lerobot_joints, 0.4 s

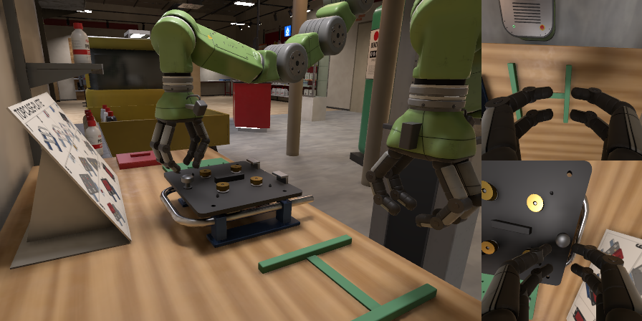R joints -12 43 9 53 132 132 129, 645 -74 119, 0 0 -100, 97 25 0, 30, tips 18 -23 147, 18 23 147, -18 22 146, -18 -23 147. L joints 18 -19 58 78 70 -159 -37, 433 311 112, 0 0 -100, -1 100 0, 24, tips 18 20 131, 18 -20 131, -18 -20 131, -18 20 130. Torso joints 801. Base. Camera 818 536 302, -44 -85 -28, -89 46 0
{"right_j1.pos": -12.4, "right_j2.pos": 43.1, "right_j3.pos": 9.3, "right_j4.pos": 52.5, "right_j5.pos": 131.7, "right_j6.pos": 131.9, "right_j7.pos": 129.5, "right_grip.pos": 24, "right_thumb_x.pos": 18.3, "right_thumb_y.pos": -22.9, "right_thumb_z.pos": 146.6, "right_index_x.pos": 18.4, "right_index_y.pos": 23.2, "right_index_z.pos": 146.5, "right_middle_x.pos": -18.4, "right_middle_y.pos": 22.4, "right_middle_z.pos": 146.4, "right_ring_x.pos": -18.4, "right_ring_y.pos": -22.6, "right_ring_z.pos": 146.7, "left_j1.pos": 17.8, "left_j2.pos": -19.2, "left_j3.pos": 58.3, "left_j4.pos": 77.9, "left_j5.pos": 69.9, "left_j6.pos": -159.3, "left_j7.pos": -37.3, "left_grip.pos": 19, "left_thumb_x.pos": 18.4, "left_thumb_y.pos": 20.0, "left_thumb_z.pos": 130.6, "left_index_x.pos": 18.4, "left_index_y.pos": -20.2, "left_index_z.pos": 130.7, "left_middle_x.pos": -18.4, "left_middle_y.pos": -20.0, "left_middle_z.pos": 130.6, "left_ring_x.pos": -18.4, "left_ring_y.pos": 20.4, "left_ring_z.pos": 130.3, "t1.pos": 800.9, "forward.pos": 0.0, "left.pos": 0.0, "turn_left.pos": 0.0}

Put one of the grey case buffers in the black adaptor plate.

{"right_j1.pos": -6.7, "right_j2.pos": 36.6, "right_j3.pos": 15.7, "right_j4.pos": 56.9, "right_j5.pos": 125.8, "right_j6.pos": 140.3, "right_j7.pos": 118.0, "right_grip.pos": 24, "right_thumb_x.pos": 18.1, "right_thumb_y.pos": -23.4, "right_thumb_z.pos": 146.4, "right_index_x.pos": 18.4, "right_index_y.pos": 23.3, "right_index_z.pos": 146.5, "right_middle_x.pos": -18.4, "right_middle_y.pos": 22.7, "right_middle_z.pos": 146.3, "right_ring_x.pos": -18.4, "right_ring_y.pos": -22.4, "right_ring_z.pos": 146.6, "left_j1.pos": 17.8, "left_j2.pos": -19.1, "left_j3.pos": 58.2, "left_j4.pos": 77.9, "left_j5.pos": 69.9, "left_j6.pos": -159.3, "left_j7.pos": -37.3, "left_grip.pos": 19, "left_thumb_x.pos": 18.4, "left_thumb_y.pos": 20.8, "left_thumb_z.pos": 130.1, "left_index_x.pos": 18.4, "left_index_y.pos": -20.4, "left_index_z.pos": 130.9, "left_middle_x.pos": -18.4, "left_middle_y.pos": -20.7, "left_middle_z.pos": 130.5, "left_ring_x.pos": -18.4, "left_ring_y.pos": 21.0, "left_ring_z.pos": 130.4, "t1.pos": 800.9, "forward.pos": -0.1, "left.pos": -0.1, "turn_left.pos": 0.0}
